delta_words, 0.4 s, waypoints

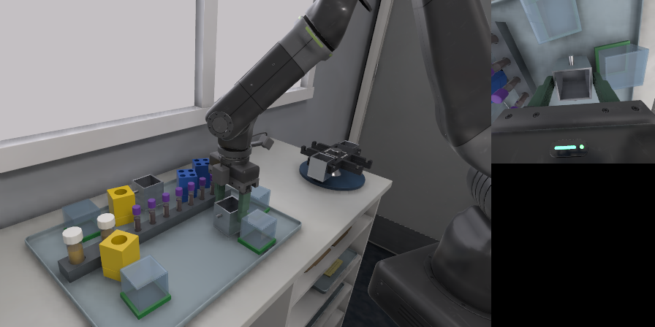R -2 387 594, 0 100 0, 69 0 -73, 65. Base. Camera 1264, 3 42 91, 100 -8 0

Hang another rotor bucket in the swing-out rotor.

R right 1 down 2 tipaway 0 close 6 B500500500
